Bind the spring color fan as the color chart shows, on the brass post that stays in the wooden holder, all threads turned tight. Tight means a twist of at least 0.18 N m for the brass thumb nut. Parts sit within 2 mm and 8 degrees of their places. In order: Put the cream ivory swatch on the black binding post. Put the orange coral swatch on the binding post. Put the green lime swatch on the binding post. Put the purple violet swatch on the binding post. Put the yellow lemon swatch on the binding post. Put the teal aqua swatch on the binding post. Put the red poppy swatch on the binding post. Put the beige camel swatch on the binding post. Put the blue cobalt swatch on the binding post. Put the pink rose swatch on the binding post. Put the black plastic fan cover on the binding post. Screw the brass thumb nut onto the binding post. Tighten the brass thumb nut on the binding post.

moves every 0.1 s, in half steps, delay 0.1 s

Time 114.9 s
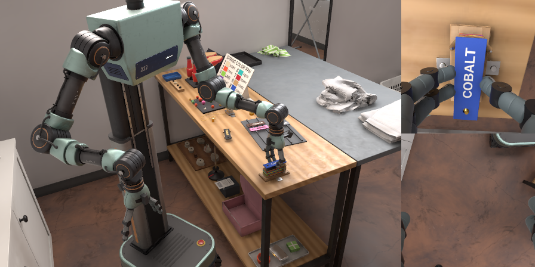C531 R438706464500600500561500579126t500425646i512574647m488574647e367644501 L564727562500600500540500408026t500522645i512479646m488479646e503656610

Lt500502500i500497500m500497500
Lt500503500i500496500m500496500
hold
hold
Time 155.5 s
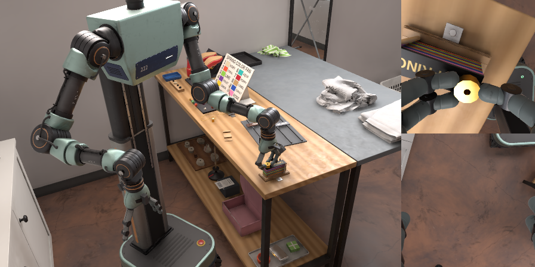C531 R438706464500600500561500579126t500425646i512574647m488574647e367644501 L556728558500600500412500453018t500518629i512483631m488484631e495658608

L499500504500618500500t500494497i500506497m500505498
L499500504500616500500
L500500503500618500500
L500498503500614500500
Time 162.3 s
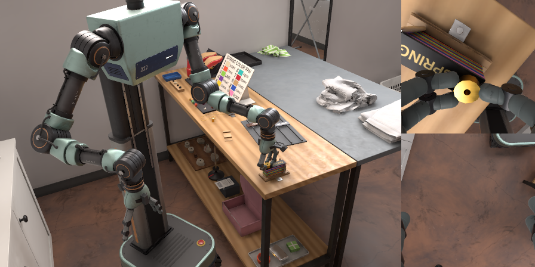C531 R438706464500600500561500579126t500425646i512574647m488574647e367644501 L556728558501600500429501429018t500519629i512483631m488484630e495658608

L497498503500616503500
L497498503500614500500
L497498503500616500500t500494497
L497498503500616500500t500493497
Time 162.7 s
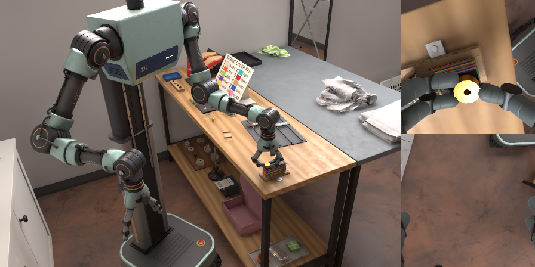C531 R438706464500600500561500579126t500425646i512574647m488574647e367644501 L556728558501600500401501514018t500518629i512483631m488484630e494658608

L499498504500618500500
L499498504500616500500
L499498504502618501500
L500498506502616501500
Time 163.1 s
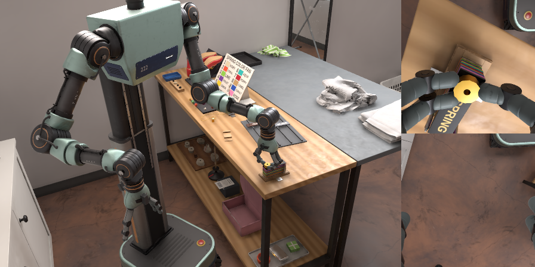C531 R438706464500600500561500579126t500425646i512574647m488574647e367644501 L556728558500600499444501583018t500518629i512483631m488483630e495658609

L502498504500616500500
L500498503500616500500
L500498503500618500500t500496498i500505498m500506497
L500498503500618500500t500495498i500506498
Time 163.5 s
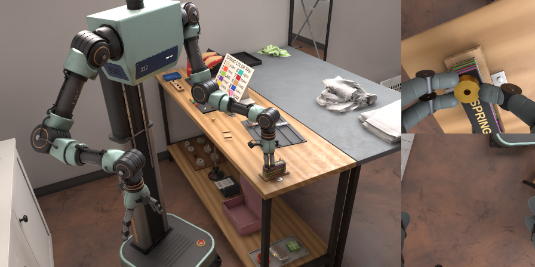C531 R438706464500600500561500579126t500425646i512574647m488574647e367644501 L556728558500600499512501599018t500518629i512483631m488484630e495658609

L503498503500616500500t500494497i500507497m500507496
L502498501501616498500t500495497i500506498m500506497
L502498501501616498500t500494497m500507497
L500498500500618500500t500493496i500507497m500507496
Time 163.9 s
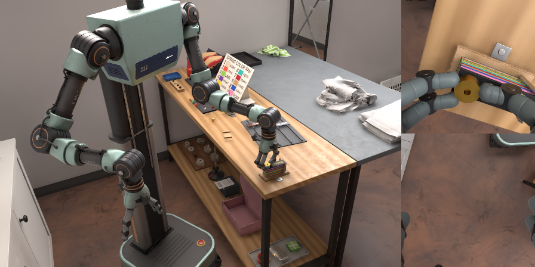C531 R438706464500600500561500579126t500425646i512574647m488574647e367644501 L556728558500600500587500549018t500519629i512484631m488484630e496658608

L502498501500616500500t500496498i500504498m500504498
L500498500500616500500t500499500i500501500m500501500
L500498500500596500500t500501500i500499500m500498500
L500498500500554500500t500503500i500497500m500497500
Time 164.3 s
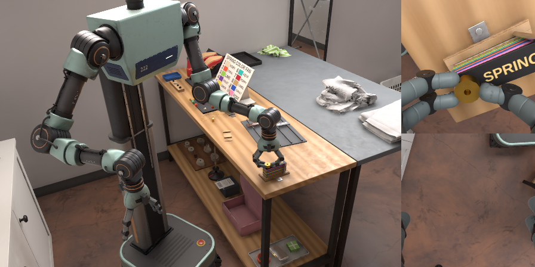C531 R438706464500600500561500579126t500425646i512574647m488574647e367644501 L556728558499600500598501480019t500519629i512483631m488484631e496657608

Lt500504500i500496500m500496500
L500496503t500505500i500494500m500494500
L500494503500492500500t500503500
L497492503500478500500
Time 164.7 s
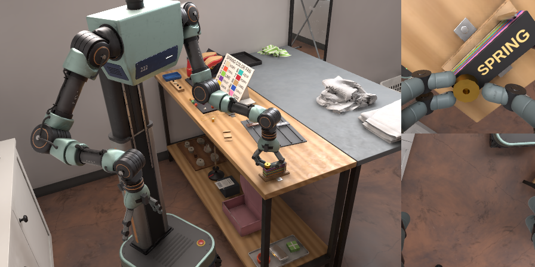C531 R438706464500600500561500579126t500425646i512574647m488574647e367644501 L556728558500600500590501457027t500523630i512479631m488480631e496657608

L497492503498454499500i500499499
L497494503498422499500
L500498503500398500500
L500498503500390500500
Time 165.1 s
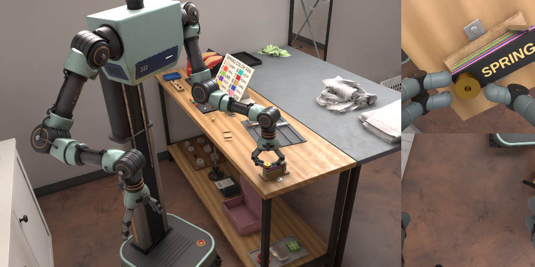C531 R438706464500600500561500579126t500425646i512574647m488574647e367644501 L556727558500600500600500498031t500525630i512476630m488477631e495658608

L500498503500392500500
L499498504500392500500
L499498504498390499500
L499498504498390499500
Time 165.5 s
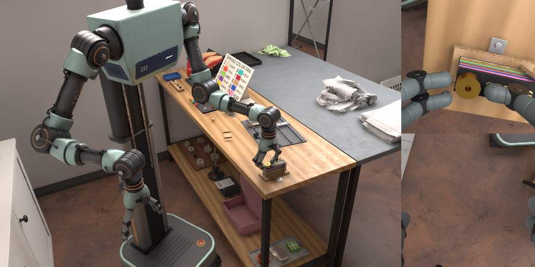C531 R438706464500600500561500579126t500425646i512574647m488574647e367644501 L556727558500600500573500568031t500525630i512476630m488477631e495658608

L497500503500388500500
L497500503500388500500
L499498502500390500500
L499498502498388499500
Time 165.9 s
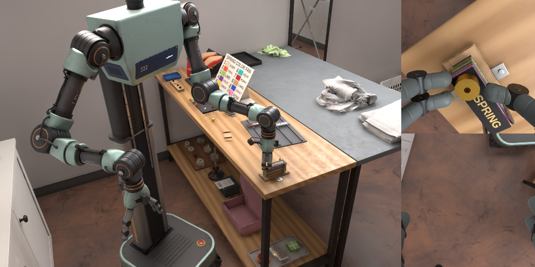C531 R438706464500600500561500579126t500425646i512574647m488574647e367644501 L556727558500600500503500600031t500525630i512476630m488477631e495658608

L499498502498388499500
L496498502498388499500
L496498502499392502500
L497500500499392502500
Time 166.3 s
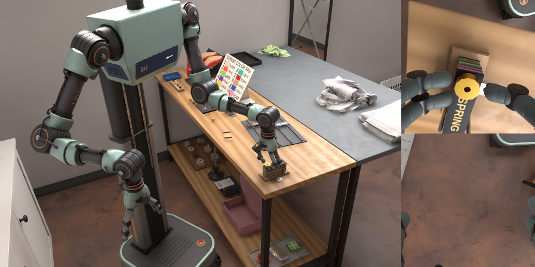C531 R438706464500600500561500579126t500425646i512574647m488574647e367644501 L556727558501600500438500578031t500525630i512476630m488476631e494658608

L500500500500388500500
L500498500500388500500
L499498502498388499500
L499498502498392499500
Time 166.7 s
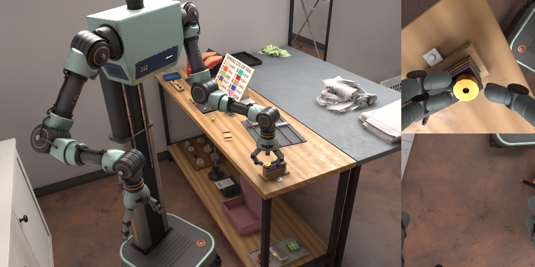C531 R438706464500600500561500579126t500425646i512574647m488574647e367644501 L555727558500600500400500501031t500525630i512476630m488476631e494658608

L499498502500392500500
L500498500500390500500
L502498501500388500500
L502498501500388500500
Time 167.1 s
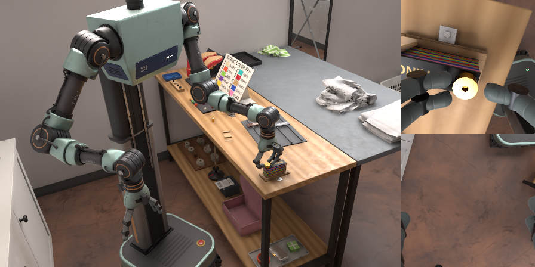C531 R438706464500600500561500579126t500425646i512574647m488574647e367644501 L555727557500600500428500430031t500525630i512476630m488476631e495658608

L502498501500390500500
L502498501498388499500
L502498501498388499500
L500498503500388500500
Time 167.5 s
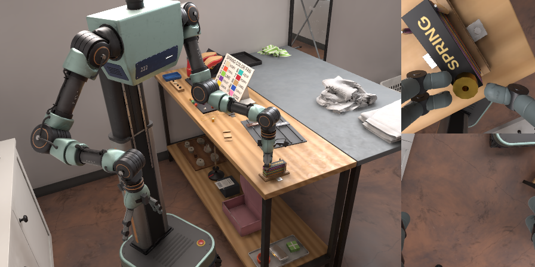C531 R438706464500600500561500579126t500425646i512574647m488574647e367644501 L556727557500600500498500400031t500525630i512476630m488476631e495658608

L500500503500402500500t500494500i500507500m500505500
L500506503500430500500i500510500
L500508503500458500500i500505500m500505500
L500504503500480500500i500499500m500505500
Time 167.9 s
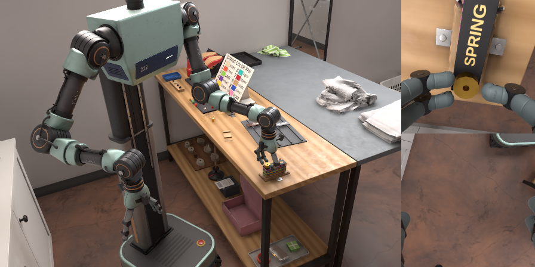C531 R438706464500600500561500579126t500425646i512574647m488574647e367644501 L556728557500600500556501417022t500520630i512482631m488480631e496657608

Lt500503500i500498500m500505500
Lt500500499i500503499m500501499
Lt500497497i500506498m500502498
Lt500498499i500504499m500500499
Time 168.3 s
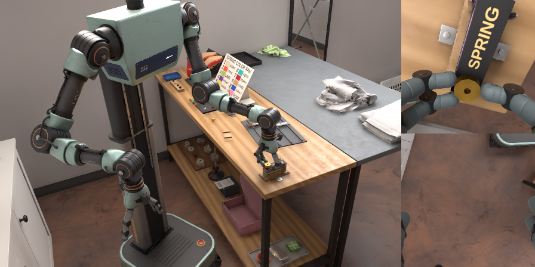C531 R438706464500600500561500579126t500425646i512574647m488574647e367644501 L556728557500600501560501420021t500521629i512482630m488484630e496657608

L499498502500522500500t500497499i500505499m500502499
L499498502500564500500t500496499m500503499
L499498502500600500500t500495498i500506498
L499498502500612500500
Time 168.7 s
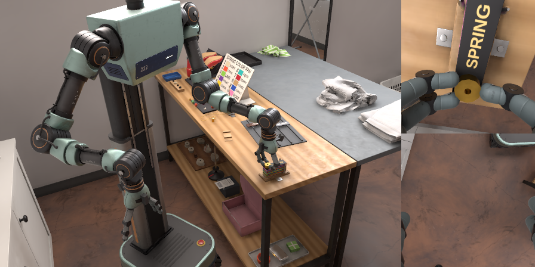C531 R438706464500600500561500579126t500425646i512574647m488574647e367644501 L556728558500600501543501410019t500520629i512483631m488484630e496657607

L497498500499616502500t500495498m500504499
L497498500499616502500t500494498i500507498
L497498503500616500500t500494497i500508497m500505498
L497498503500616500500t500493497m500506498
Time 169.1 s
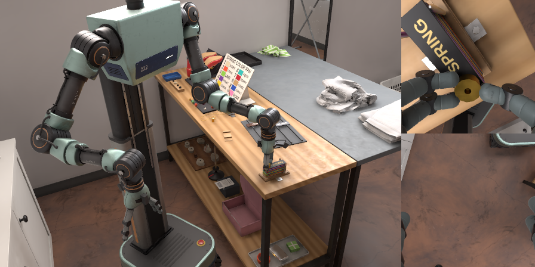C531 R438706464500600500561500579126t500425646i512574647m488574647e367644501 L556728558500600501454500411019t500519629i512483631m488484630e495658608

L497498503500616500500t500494497m500505498
L497498503499616502500t500493496i500509496
L497498503499616502500
L497498503500618500500
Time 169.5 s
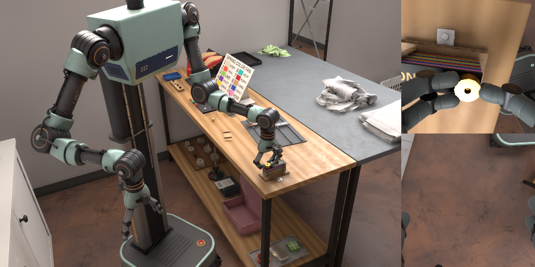C531 R438706464500600500561500579126t500425646i512574647m488574647e367644501 L556728558500600500407501463018t500519629i512483631m488485630e495658608

L497498503500616500500t500493497
L497498503500614500500
L499498504502618501500
L499500504502616501500
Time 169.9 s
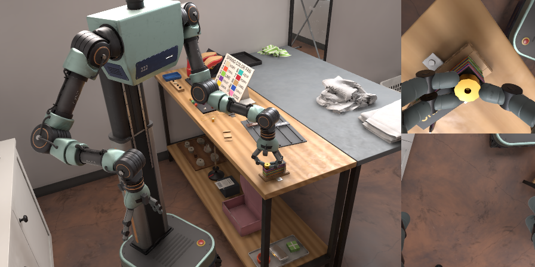C531 R438706464500600500561500579126t500425646i512574647m488574647e367644501 L556728558501600500410501544018t500519629i512483631m488484630e494658608

L499500504502616501500
L499498504500616500500
L500498506500616500500
L502498504500616500500
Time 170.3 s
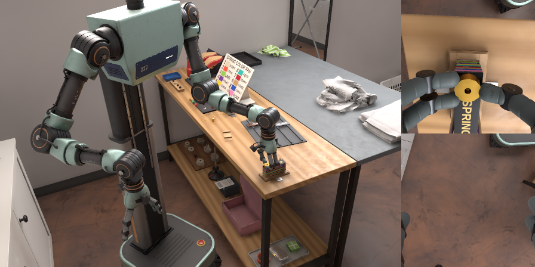C531 R438706464500600500561500579126t500425646i512574647m488574647e367644501 L556728558500600499482501598018t500519629i512483631m488485630e495658609

L500498503502614501500
L500498503502614501500
L502498501500616500500t500496498i500507497m500503499
L502498501500616500500t500495497i500507496m500504498
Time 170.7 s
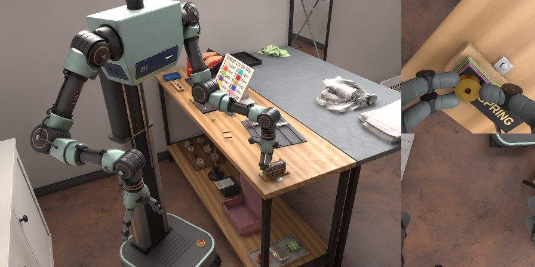C531 R438706464500600500561500579126t500425646i512574647m488574647e367644501 L556728558499600500551501586018t500519629i512483631m488485630e496658608

L502498501501616498500t500494497i500508496
L502498501500616500500t500493497m500505498
L502498501500618500500t500496498i500505498m500503499
L500498500500618500500t500499500i500501500m500501500
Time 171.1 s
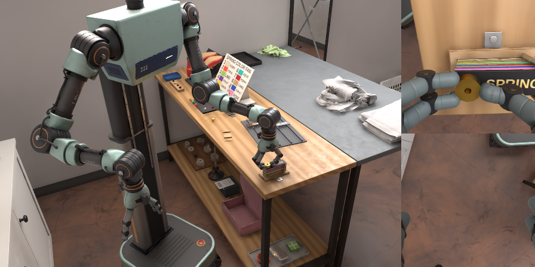C531 R438706464500600500561500579126t500425646i512574647m488574647e367644501 L556728558499600500599501511018t500519629i512483631m488485630e496657608

L500498500498596499500t500502500i500499500m500499500
L500498503498552499500t500503500i500497500m500497500
L500498503t500504500i500496500m500495500
L500496503500502500500t500505500i500494500m500493500
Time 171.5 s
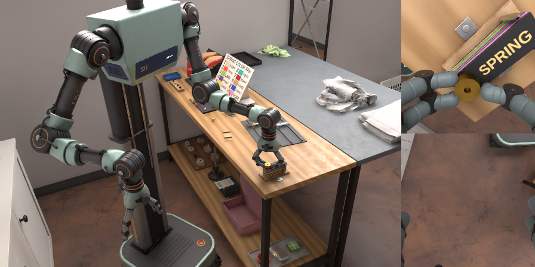C531 R438706464500600500561500579126t500425646i512574647m488574647e367644501 L556728558500600500590500457023t500522630i512481631m488483631e496658608

L499494502500494500500t500503500m500494500
L499492502500478500500i500497499
L497492503500452500500i500499499
L499496504500422500500
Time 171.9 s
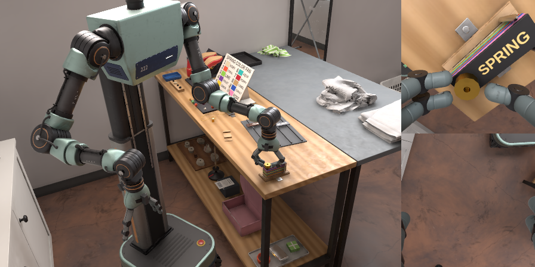C531 R438706464500600500561500579126t500425646i512574647m488574647e367644501 L556727558500600500594500467032t500525630i512476631m488476631e495658608

L499498504500400500500
L500498503500392500500
L500498503498388499500
L499498504498388499500
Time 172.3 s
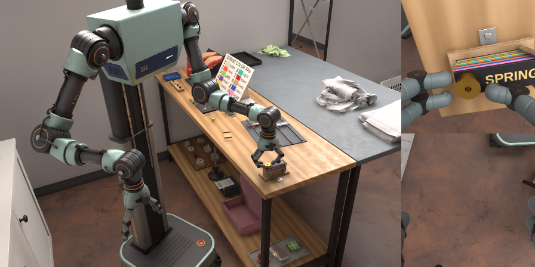C531 R438706464500600500561500579126t500425646i512574647m488574647e367644501 L556727558500600500594500535032t500525630i512476631m488476631e495658608

L499498504500388500500
L497498503500390500500
L497500503498392499500
L497500503498390499500
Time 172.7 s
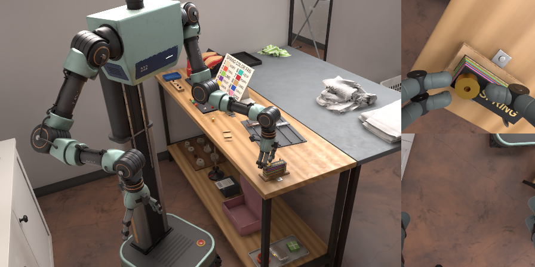C531 R438706464500600500561500579126t500425646i512574647m488574647e367644501 L556727558500600500549500587032t500525630i512476631m488476631e495658608

L499498502500390500500
L499498502499390502500
L499498502497390500500
L497498503498390499500
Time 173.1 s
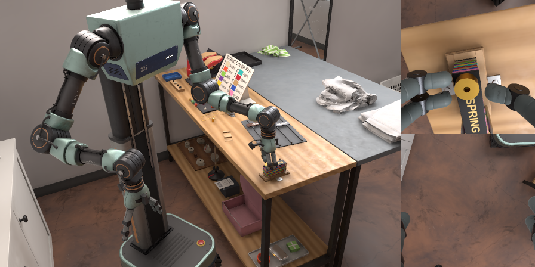C531 R438706464500600500561500579126t500425646i512574647m488574647e367644501 L556727558500600500473500596032t500525630i512476631m488476631e495658608

L497498503500390500500
L497500500500388500500
L500500500500390500500
L500498500500390500500
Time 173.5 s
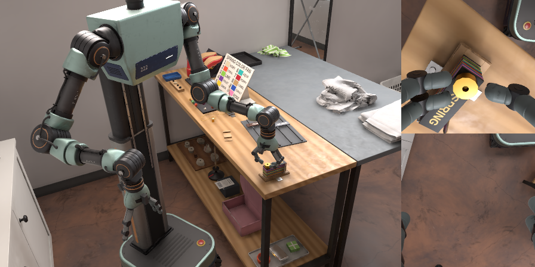C531 R438706464500600500561500579126t500425646i512574647m488574647e367644501 L555727558500600500408500540032t500525630i512476631m488476631e494658608

L499498502500392500500
L499498502498392499500
L499498502498388499500
L500498500498388499500
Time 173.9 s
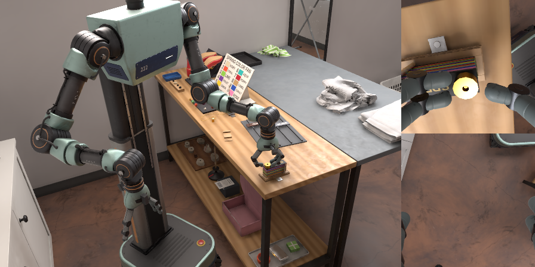C531 R438706464500600500561500579126t500425646i512574647m488574647e367644501 L555727558500600500404500474032t500525630i512476631m488476631e494658608

L500498500500390500500
L500498500500390500500
L502498501500388500500
L502498501498388499500
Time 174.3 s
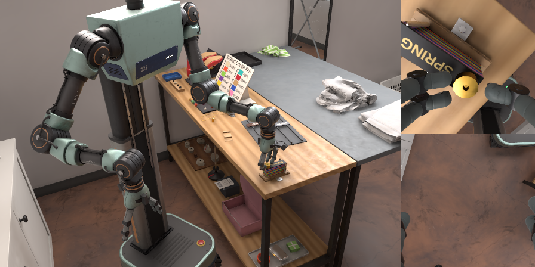C531 R438706464500600500561500579126t500425646i512574647m488574647e367644501 L555727557500600501461501408032t500525630i512476631m488476631e495658608

L502498501498390499500
L500498503498390499500
L502500504500404500500t500494500i500505500m500505500
L500504503500430500500
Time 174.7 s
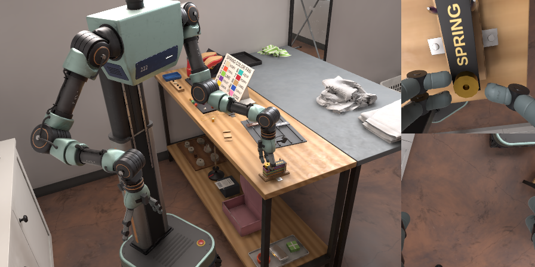C531 R438706464500600500561500579126t500425646i512574647m488574647e367644501 L556727557500600500528500404032t500525630i512476631m488476631e495658608

L500504503500458500500i500505500m500505500
Lt500497500i500505500m500505500
L500500503i500505500m500505500
Lt500501499i500501499m500501499
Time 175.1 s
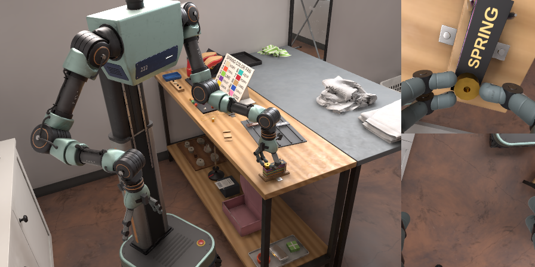C531 R438706464500600500561500579126t500425646i512574647m488574647e367644501 L556728557500600501560501420021t500520630i512482631m488482631e495658608

Lt500499498i500502498m500501498
L499500502499506502500t500493495i500506496m500505496
L499500502499520502500t500486492i500511494m500510494
L499500502500548500500t500483489i500515492m500514493
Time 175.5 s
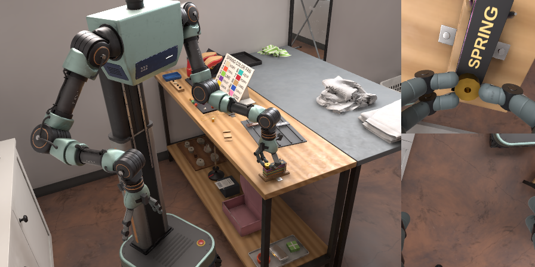C531 R438706464500600500561500579126t500425646i512574647m488574647e367644501 L556728557499600500554501416018t500519628i512483630m488484629e496657608

L499498502500582500500t500484491m500513494
L497498503500606500500t500485492i500515493m500512495
L497500503500616500500
L497500503500616500500t500483490i500517491m500514493
